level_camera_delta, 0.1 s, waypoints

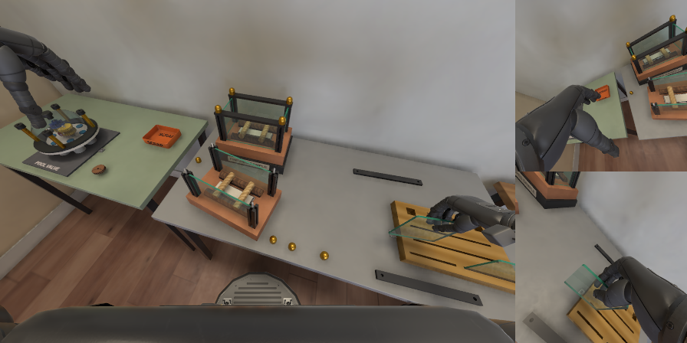R 461 445 178, 0 100 0, 1 0 100, 0, tips 16 39 125, 22 56 125, 4 53 125, -12 51 122, -28 50 110. L -358 176 303, 0 100 0, 0 0 -100, 96, tips 15 12 123, 21 -106 124, 4 -106 125, -13 -107 122, -28 -104 102. Base. Head 0 51. Camera 649, 0 78 62, 100 0 0

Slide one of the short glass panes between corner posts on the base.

R423461547500483501500t501518493i499491496m500495498r500498499l500500500 L500500500500500500500 B500500500 E500500
